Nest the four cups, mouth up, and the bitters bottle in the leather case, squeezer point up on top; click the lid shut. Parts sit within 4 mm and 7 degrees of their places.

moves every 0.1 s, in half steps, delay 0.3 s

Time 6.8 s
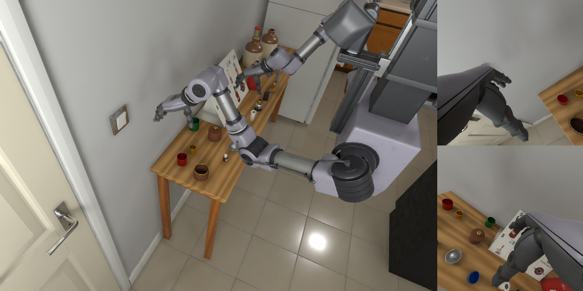C546 R554697544500600500408500540096t515488623i526605624m505606625r484606622l460602603e642599547 L478671449500600500592500460096t515512623i526395624m505394625r484394622l460398603e549683427

hold
B497502505
B490508518
B481515535
B473520550
B467524561
B463527567
B464527566
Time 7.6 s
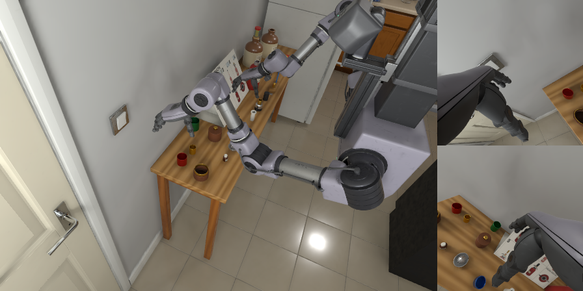C546 R548697532500600500406500534096t515488623i526605624m505606625r484606622l460602603e638599543 L479671432500600500594500466096t515512623i526395624m505394625r484394622l460398603e552683419

B467524561
B473520550
B482513533
B492506516
hold
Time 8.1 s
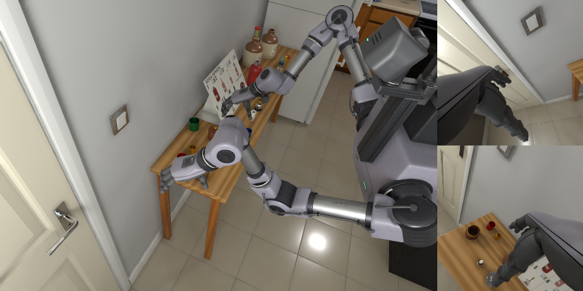C546 R538697489500600500401500511096t515488623i526605624m505606625r484606622l460602603e621599520 L493671376500600500599500489096t515512623i526395624m505394625r484394622l460398603e566683380

hold
hold
hold
hold
hold
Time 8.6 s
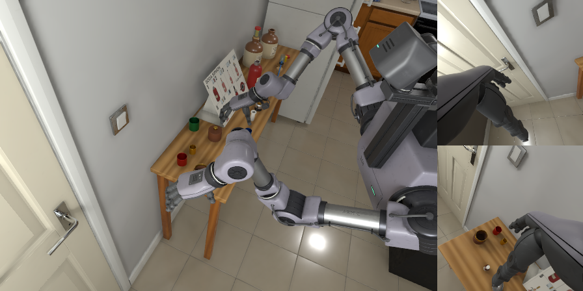C546 R536697482500600500400500507096t515488623i526605624m505606625r484606622l460602603e618599515 L497671367500600500600500493096t515512623i526395624m505394625r484394622l460398603e572683371

Rm500496500
Rm500476497r501484501l501495502
Rm500449480r504456492l506472506
Ri500499500m500445456r505438465l512443490
Rm500466456r503453448l511443461
Rm500488473r501478457l506467454
Ri500501500l501493470
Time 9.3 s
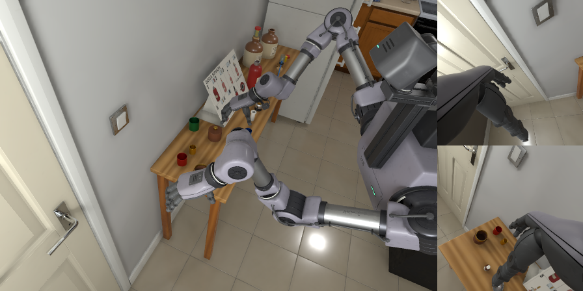C546 R536697482500600500400500507089t515488623i526605624m505579621r486587622l462593607e618599515 L497671367500600500600500493096t515512623i526395624m505394625r484394622l460398603e572683371

Rm500499495r500499493l499501489
Rr500501496l500500495
R500500500500498500500
R498498496503494501500
R497496493504488505500
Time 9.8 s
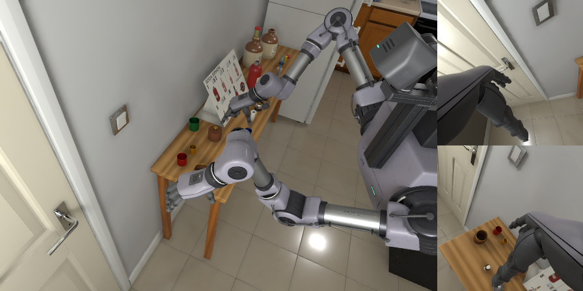C546 R536697482500600500400500507072t515488623i526606624m505544577r489539569l473538563e618599515 L497671367500600500600500493096t515512623i526395624m505394625r484394622l460398603e572683371

R493494490507482506500
R493492485510474507500
R493490479515468509500
R493490475518460510500
R494490472520452511500
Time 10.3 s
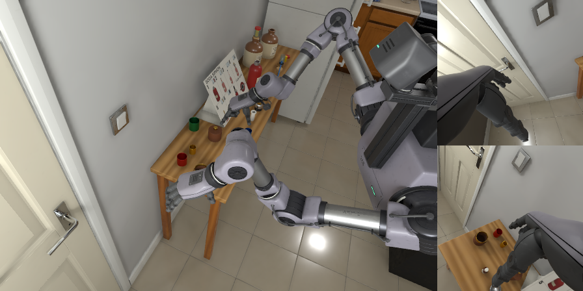C546 R536696481498600503400498498072t515488623i526605625m505544574r489540566l473537560e618599515 L497671367500600500600500493096t515512623i526395624m505394625r484394622l460398603e572683371

R497490470524448513500
R501492469526442514500
R506496469530436513500
R510500469534432513500
R517506470539426513500
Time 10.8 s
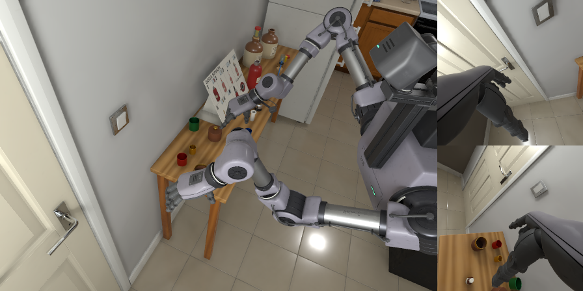C546 R533693475484597518409492459072t515488623i526605625m505544574r489540566l473537560e617598513 L497671367500600500600500493096t515512623i526395624m505394625r484394622l460398603e572683371

R522512477543424513500
R526518484545422512500
R531522490550420513500
R534526502555416510500
R533530516560416510500
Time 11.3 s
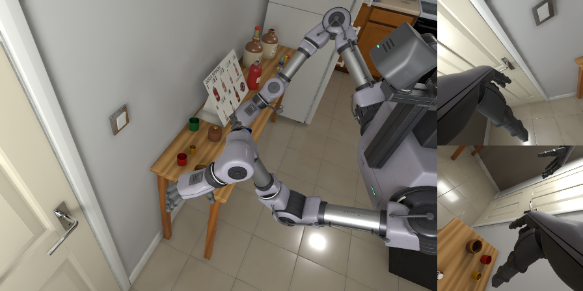C546 R535693467456585531453507412072t515488623i526605625m505544574r489540566l473537560e616598512 L497671367500600500600500493096t515512623i526395624m505394625r484394622l460398603e572683371

R533534524561418508500
R530534537562418507500
R523534551566418505500
R517530561566422505500e487492491
R510526570570424503500
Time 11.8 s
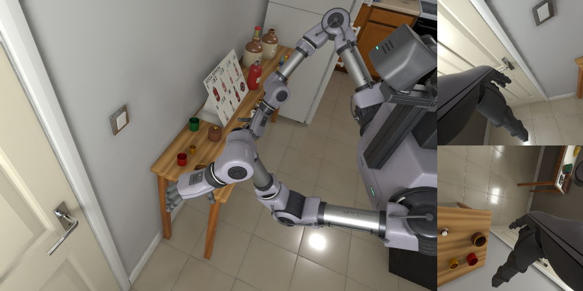C546 R544701469424562521526558423072t515488623i526605625m505544574r489540566l473537560e614598511 L497671367500600500600500493096t515512623i526395624m505394625r484394622l460398603e571683371

R502520576569428502500
R493512580571432501500
R486502581569436502500
R478494582569438502500
R473488580568444500500
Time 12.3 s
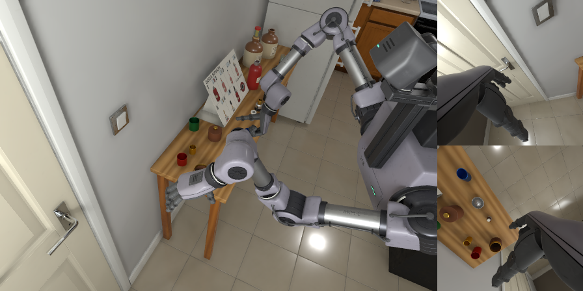C546 R546707484415553499553585494072t515488623i526605625m505544574r489540566l473537560e613598511 L497671367500600500600500493096t515512623i526395624m505394625r484394622l460398603e572683371

R470482573564450501500
R465476567560454501500
R464472560558460502500
R465468553554466502500
R467468544547470503500
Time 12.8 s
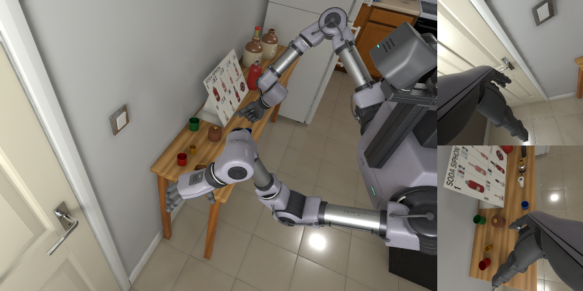C546 R541706505420558485534565568072t515488623i526605625m505544574r489540566l473537560e611597509 L497671367500600500600500493096t515512623i526395624m505394625r484394622l460398603e572683371

R470470536541474503500
R473474528534478502500
R479478521528484503500
R483480516523488503500
R489486509516492501500
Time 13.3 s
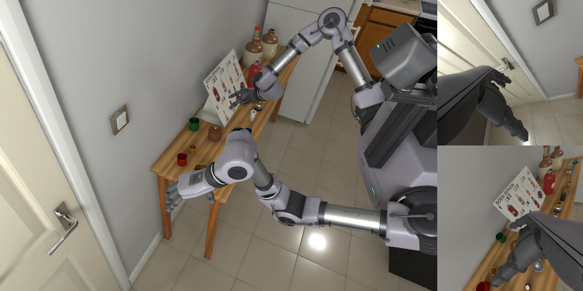C546 R532698518423563488506525597072t515488623i526605625m505544574r489540566l473537560e610597508 L497671367500600500600500493096t515512623i526395624m505394625r484394622l460398603e572683371

R494494505
hold
R500500500500500500500
hold
hold
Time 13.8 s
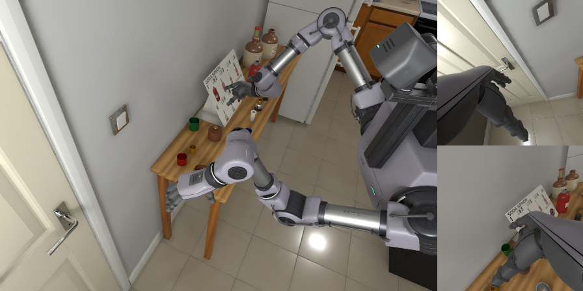C546 R528694522424564491495508600072t515488623i526605625m505544574r489540566l473537560e609596507 L497671367500600500600500493096t515512623i526395624m505394625r484394622l460398603e572683371

L500502500
R500508500e503510501 L500508500e500508500
R500520500e501522502 L500520500e500520500
R500534500e501534502 L500534500e500534500
R500544500e497542499 L500544500e502544499
R500554500e490548498 L500554500e504550500
R500554500e490548498 L500554500e504550500
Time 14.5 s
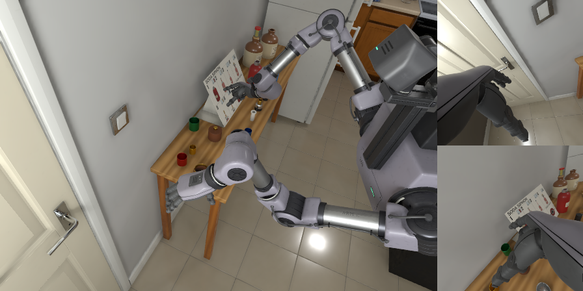C546 R528696522424564491495508600072t515488623i526605625m505544574r489540566l473537560e609599507 L497673367500600500600500493096t515512623i526395624m505394625r484394622l460398603e572685371

R500544500e497544499 L500544500e502544499
R500542500e500542500 L500542500e500542500
R500540500e501542502 L500540500e500540500
R500542500e501542502 L500540500e500542500
R500542500e500542500 L500542500e500542500
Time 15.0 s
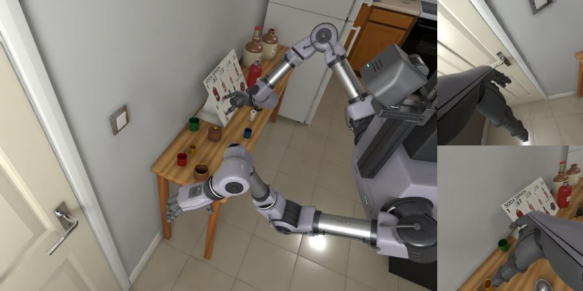C546 R528709522424564491495508600072t515488623i526605625m505544574r489540566l473537560e607611506 L497686367500600500600500493096t515512623i526395624m505394625r484394622l460398603e573698371

R500540500e503542501 L500542500e500542500
R500542500e503542501 L500542500e500542500
R500542500e501544502 L500542500e500542500
R500540500e503542501 L500538500e500540500
R500530500e511538504 L500530500e496536500
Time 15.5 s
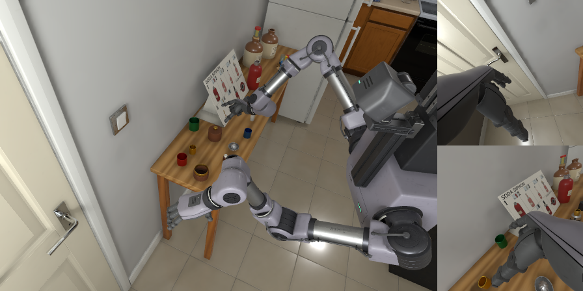C546 R528720522424564491495508600072t515488623i526605625m505544574r489540566l473537560e607622506 L497697367500600500600500493096t515512623i526395624m505394625r484394622l460398603e573709371

R500518500e511524504 L500518500e496522500
R500506500 L500506500
hold
hold
hold
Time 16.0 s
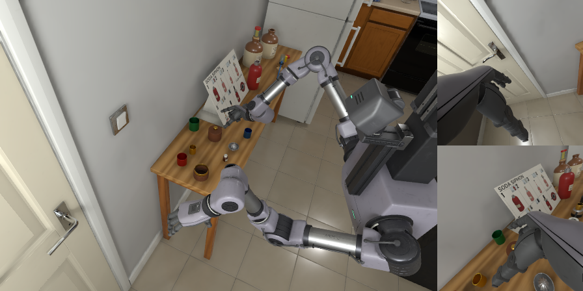C546 R528729522424564491495508600072t515488623i526605625m505544574r489540566l473537560e609632507 L497706367500600500600500493096t515512623i526395624m505394625r484394622l460398603e572718371

hold
R497498503485502507500t500503501i500497501
R494498507471502513500t500506501i499493501
R496496511465504516500t500509501i499491501
R495496509466504518500i499490500
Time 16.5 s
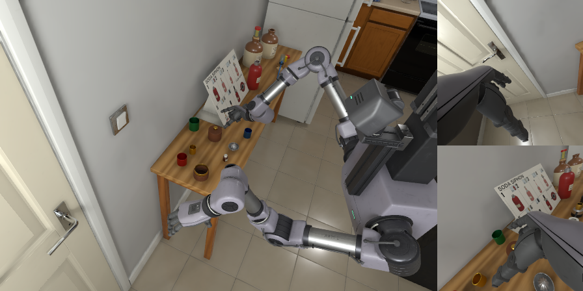C546 R528729522424564491495508600072t515488623i526605625m505544574r489540566l473537560e609632507 L497706367500600500600500493096t515512623i526395624m505394625r484394622l460398603e572718371

R494496507466504518500t500505500i500496500
R494498507464502518500t500503500
R494498507464502518500t500511501i499492501m500500499r500500499l500500499
R494498507466504518500t500502500i500499500m500499500r500500499l500501500
R494498507465504516500t500505500i500497500l500501500
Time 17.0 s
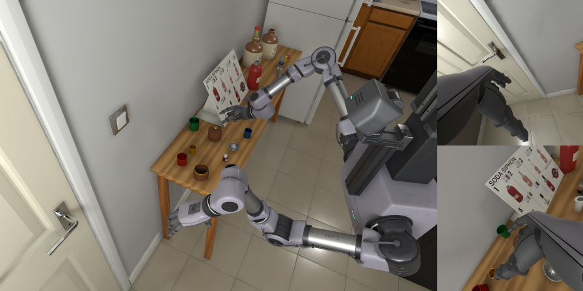C546 R526728524415548477495536593056t515497624i525593626m505544574r489540566l473537560e621638518 L497706367500600500600500493096t515512623i526395624m505394625r484394622l460398603e572718371

R496498506466504518500t500497499i500503499m500500501r500500501l500500501
R496498506466504518500t500498500r500500501
R496498506466504518500
R496500506464504518500
R498500505464504518500e546574528
